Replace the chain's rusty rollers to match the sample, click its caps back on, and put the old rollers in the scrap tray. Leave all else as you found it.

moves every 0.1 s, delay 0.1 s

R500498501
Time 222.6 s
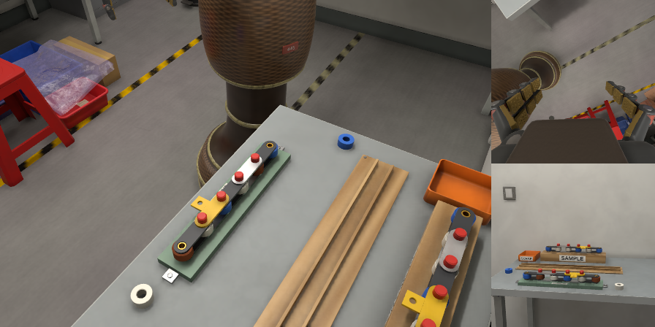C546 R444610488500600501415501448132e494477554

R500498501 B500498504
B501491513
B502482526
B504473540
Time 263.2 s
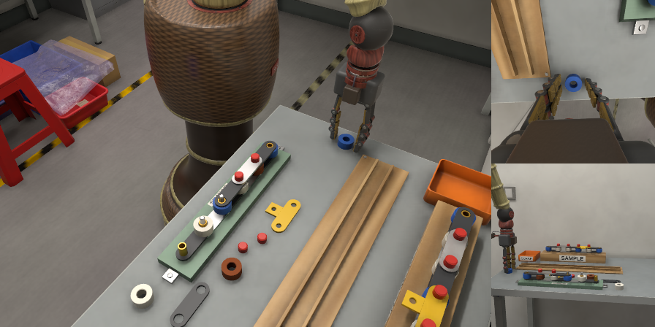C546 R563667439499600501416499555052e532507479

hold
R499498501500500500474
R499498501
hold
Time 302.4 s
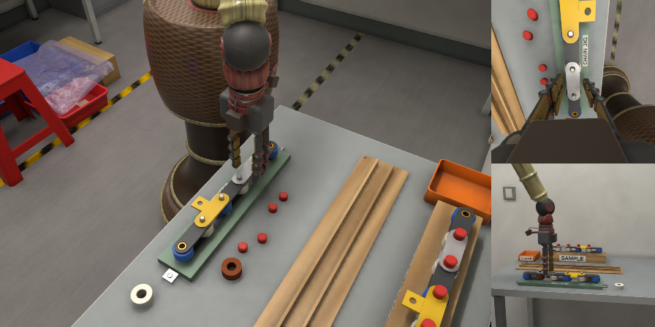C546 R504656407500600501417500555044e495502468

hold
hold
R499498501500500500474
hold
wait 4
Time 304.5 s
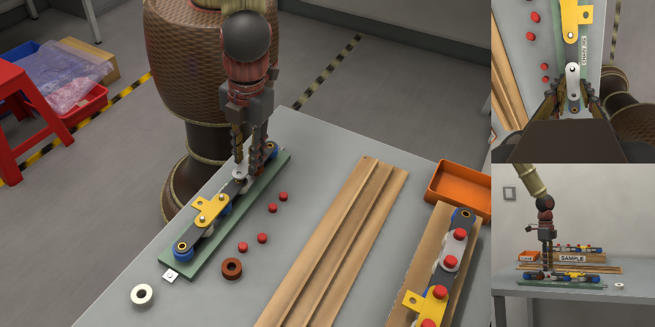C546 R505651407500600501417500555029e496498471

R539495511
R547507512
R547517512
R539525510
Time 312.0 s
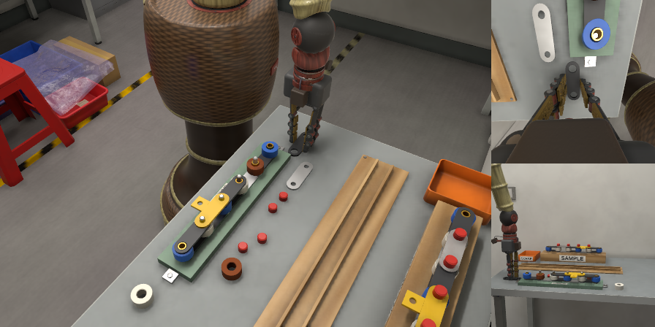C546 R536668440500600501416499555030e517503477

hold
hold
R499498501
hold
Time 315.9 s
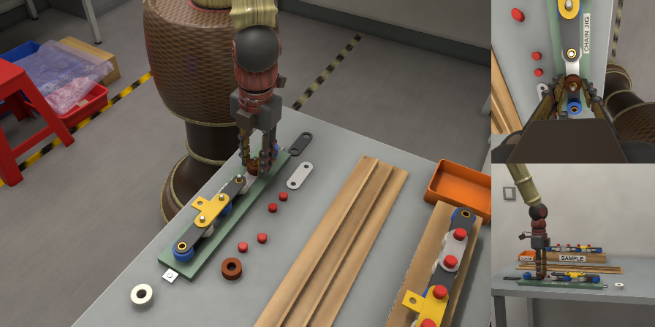C546 R508661413500600501416499555036e498502467

R499496501
R499494501
R500491501
R500489501
R500486501
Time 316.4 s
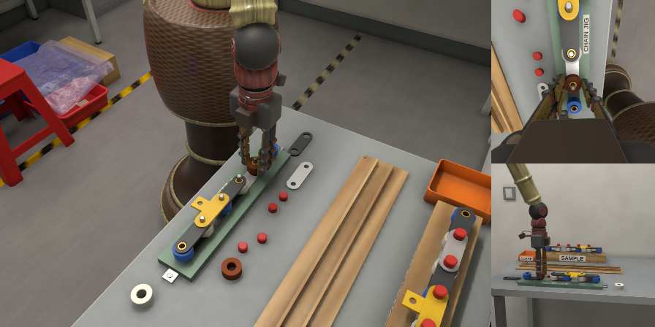C546 R508659413500600501416499555036e498501469

R499482501
R499478501
R507478503
R520482507
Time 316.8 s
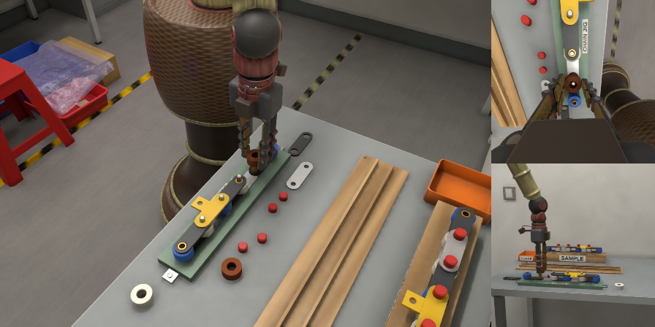C546 R508652413500600501416500555036e498496473

R535488510
R546496513
R551504513
R551509513
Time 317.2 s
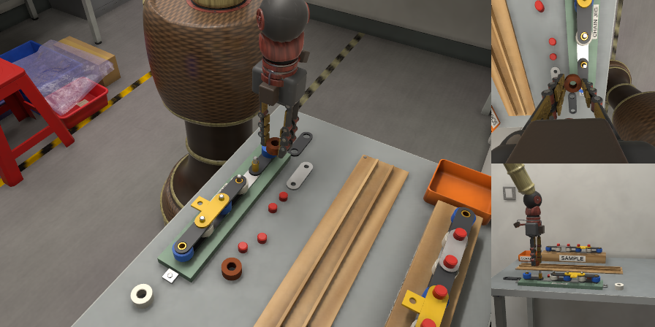C546 R524649417499600501416499555036e507496476

R549514513
R546517513
R539520512
R531521509
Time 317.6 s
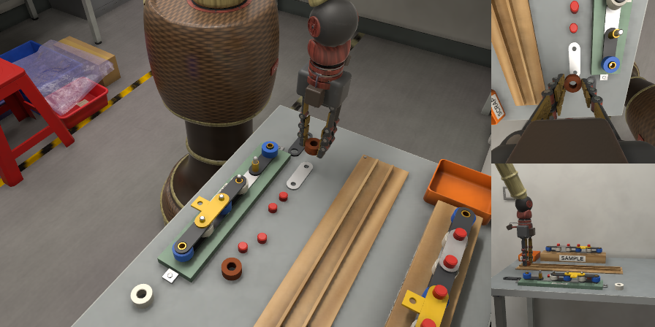C546 R545656422499600501416498555036e519501475

R521522506
R512521504
R505517503
R501510502
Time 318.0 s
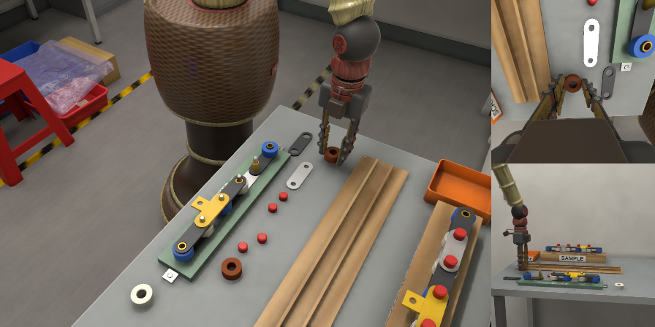C546 R553665424499600501416499555036e525508472

R499504501
hold
hold
hold
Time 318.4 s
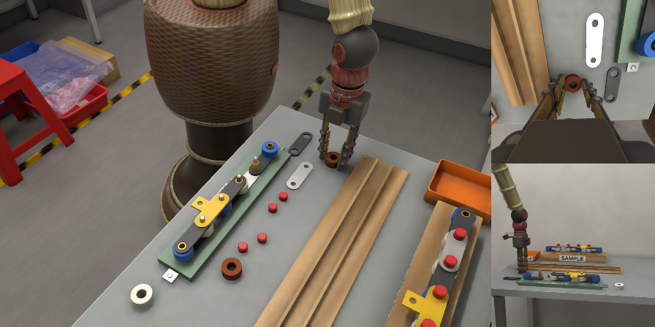C546 R553668424500600501416499555036e525509471

R499499501499500500516
hold
hold
hold
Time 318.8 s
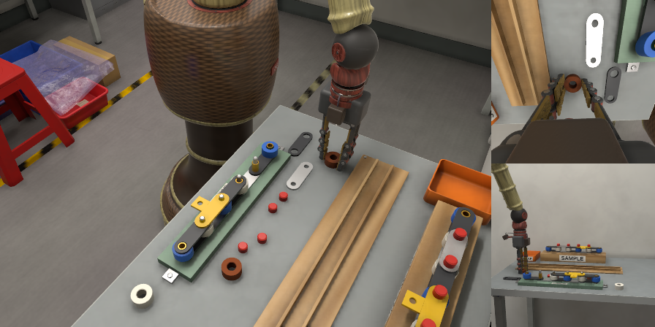C546 R553668424500600500417500555041e525509471

hold
hold
R500497501
R500494501
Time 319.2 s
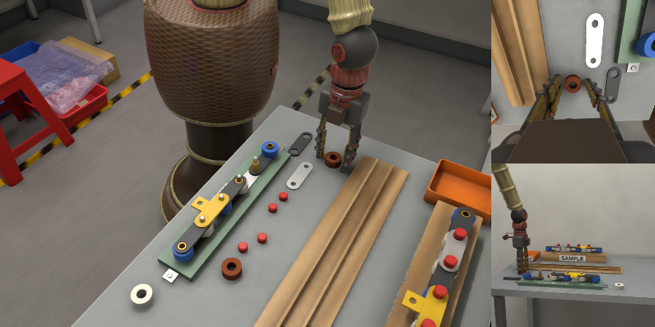C546 R553668424500600500417500555052e525509471

R500490501
R499487501
R497482499
R492476494
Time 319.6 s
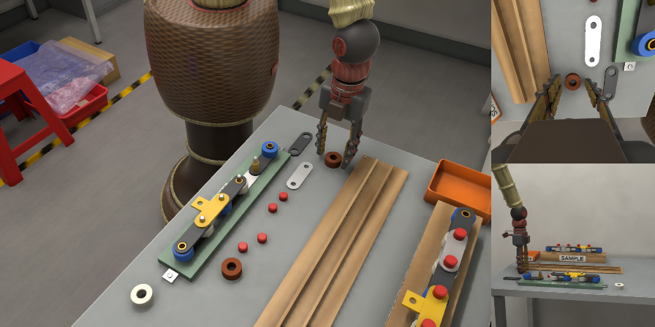C546 R553663424500600500416500555052e524505473

R483474487
R473475478
R466478472
R462482468
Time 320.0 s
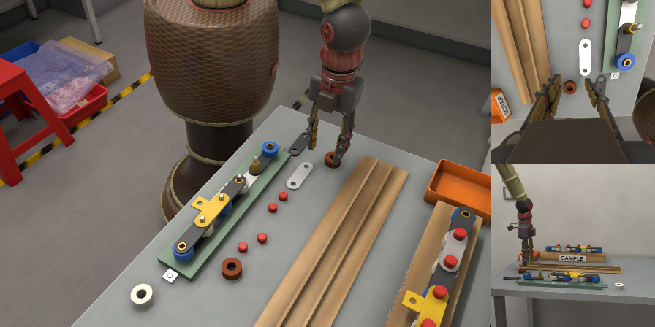C546 R543653415500600500416500555052e515500473

R461486467
R460488467
R460490466
R460492466
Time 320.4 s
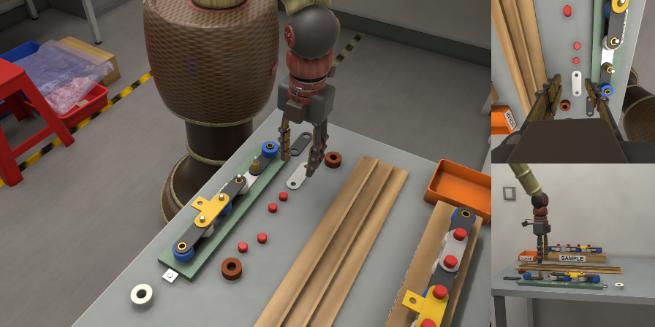C546 R526648400500600501417500555052e506501468

R460493466
R459494466
R459496467
R459497467
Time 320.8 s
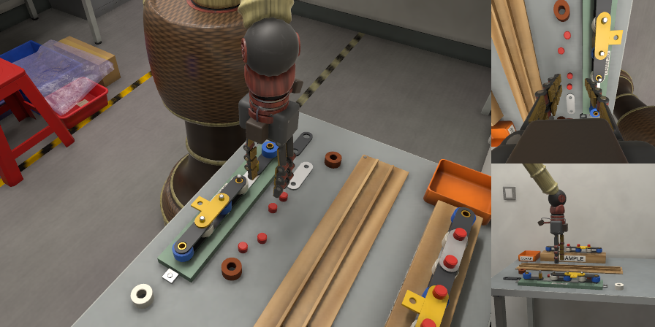C546 R509647386500600501416500555052e497505461

R460497466
R460499466
R460500466
R459502467
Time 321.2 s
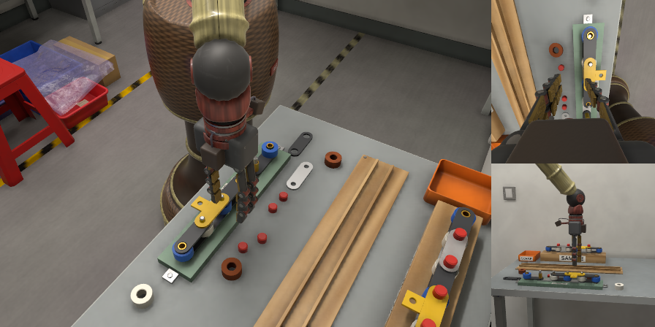C546 R491647371500600501416500555052e489512453

R459502466
R460504467
R461506467
R461509467
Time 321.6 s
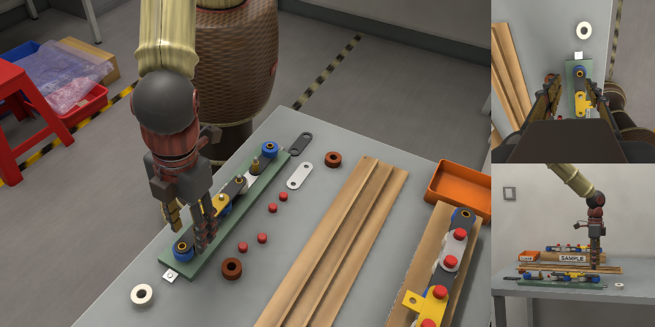C546 R474649356500600501416500555052e480523444

R462512469
R465515471
R472518477
R481519484
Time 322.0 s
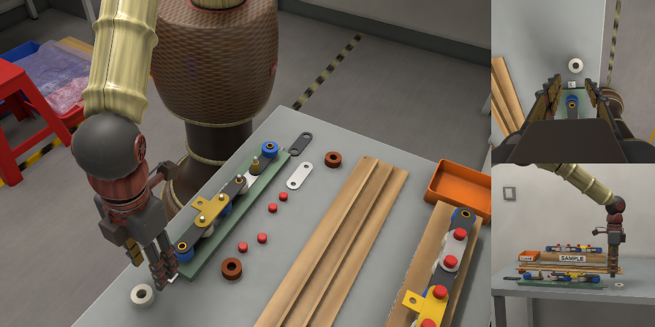C546 R460656343500600501416500555052e472538436

R489516492
R495511497
R498506500
hold
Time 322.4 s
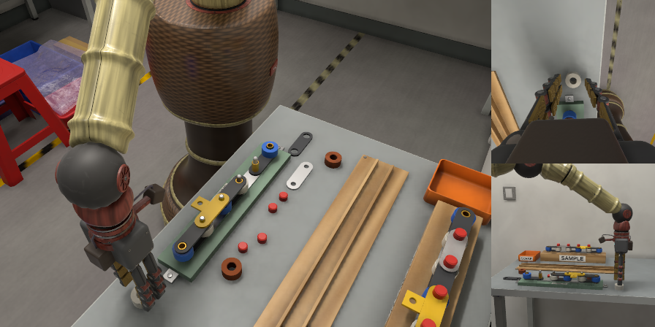C546 R456662341500600500416500555052e470545434

hold
hold
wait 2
R500504502
R500509502
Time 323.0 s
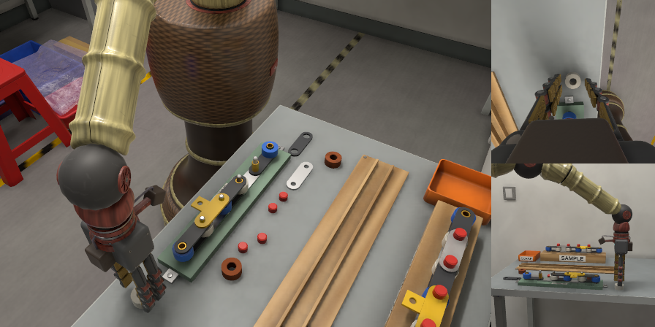C546 R456663341500600500416500555052e470545434

R500511502
R500508500
hold
hold
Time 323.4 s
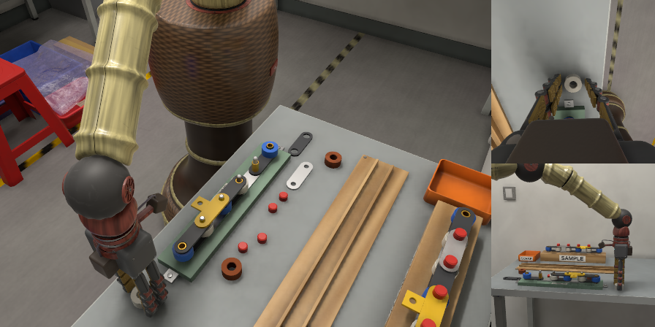C546 R457668341500600500416500555052e470548433

hold
hold
R499499502500500500474
hold
hold
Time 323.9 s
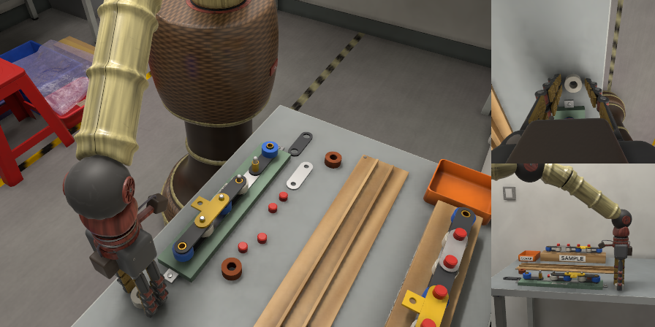C546 R457668341500600500416500555052e470548433

hold
hold
hold
R500498501
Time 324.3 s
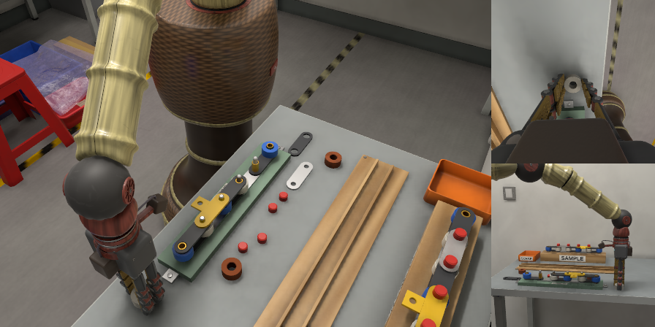C546 R456668341500600500416500555036e470548433

hold
R500497501
R500495502
R500492502
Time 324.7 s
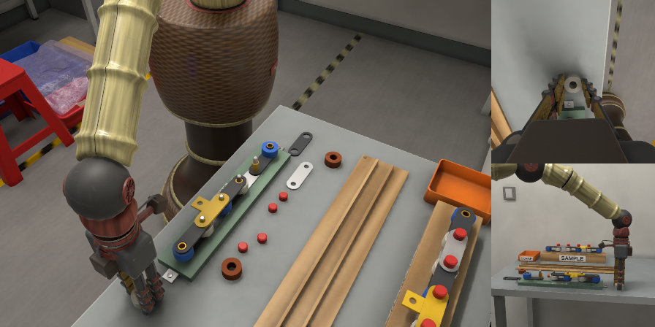C546 R457668341500600500416500555036e470548433

R501485504
R504478507
R510471516
R517470526
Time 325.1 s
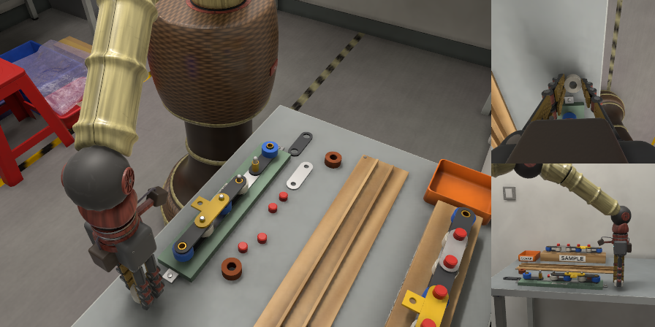C546 R458661342500600500417500555036e472539436

R522472534
R525476539
R527480542
R529484542
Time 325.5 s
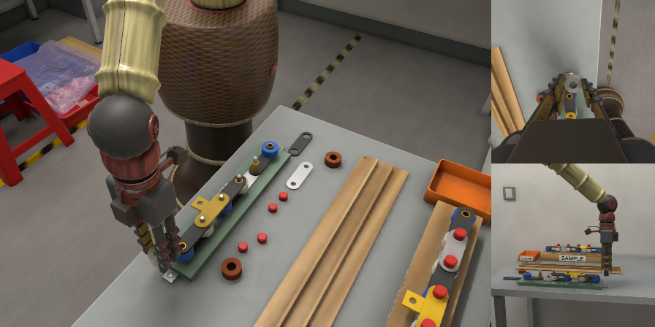C546 R468651357500600499416500555036e478520446

R529487542
R529489543
R528490544
R529492544
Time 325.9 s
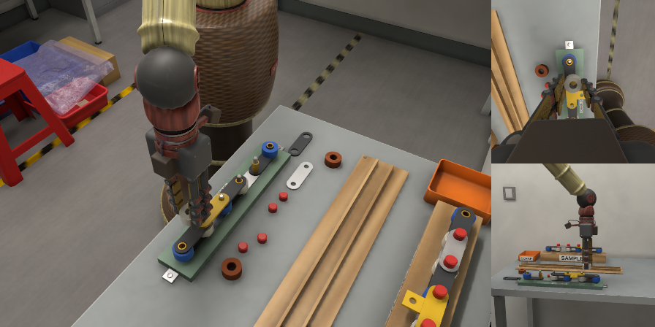C546 R481646374499600499416500555036e484507457

R529494544
R529496543
R529497543
R529499543
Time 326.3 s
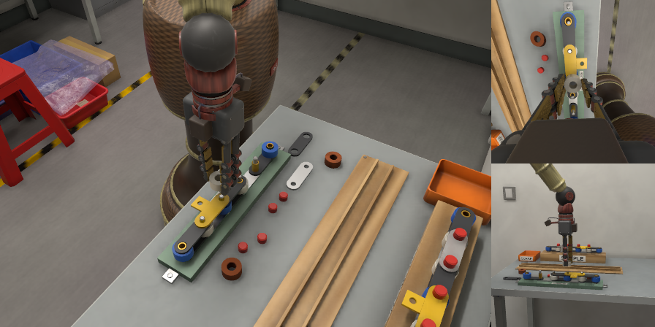C546 R493644392499600500417500555036e490499468

R527501541
R524504538
R520507530
R515509522
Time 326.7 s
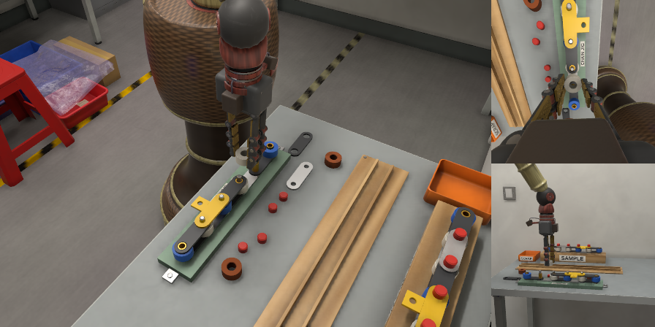C546 R505646409499600500416499555036e496495475

R508508513
R503506507
hold
R500500502
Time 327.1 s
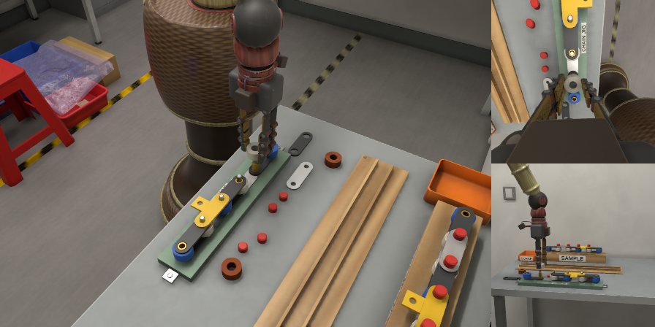C546 R508650413500600500417499555036e497496474

hold
hold
hold
R499502501
R499506501
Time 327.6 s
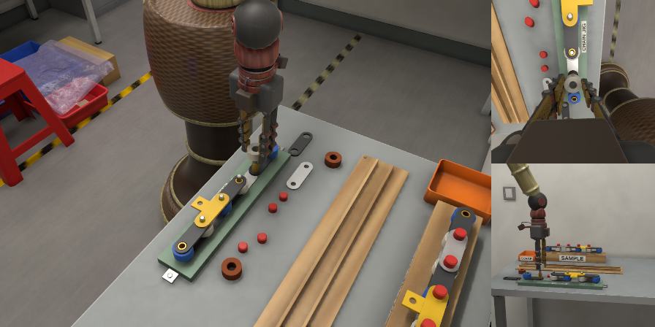C546 R508650413500600500416500555036e497496474

R499508501
R500508501500499500500
R500506501
R500503501
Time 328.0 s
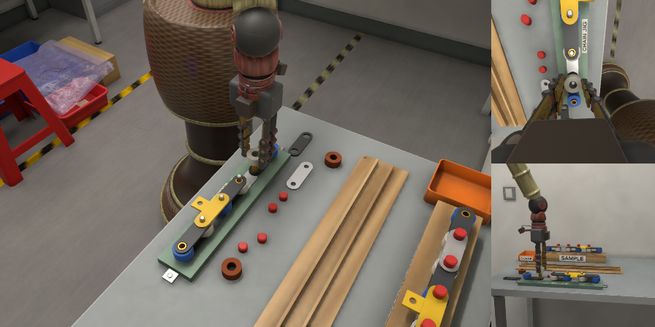C546 R508655413500600501416499554036e498499472

R499501501
R499501501
hold
R500501501
